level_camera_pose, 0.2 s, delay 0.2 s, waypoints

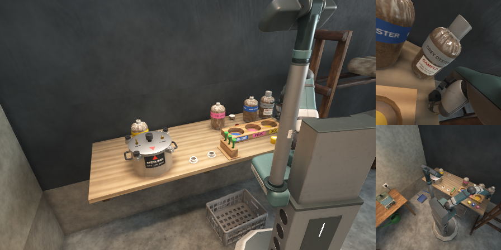R 646 695 1437, 0 100 0, 25 0 97, 14, tips 15 26 124, 15 66 125, 6 44 64. Base. Camera 762, -2 46 89, 100 4 0
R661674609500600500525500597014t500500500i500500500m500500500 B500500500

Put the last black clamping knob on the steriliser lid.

R653653599500600500525500597000t501513497i502488497m500501499
